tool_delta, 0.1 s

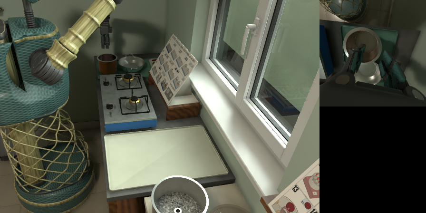R -348 806 1917, -1 100 0, -3 0 100, 48. Base. Camera 1006, 3 57 82, 100 -5 0

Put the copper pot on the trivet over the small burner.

R480523527499499516500 B500500500
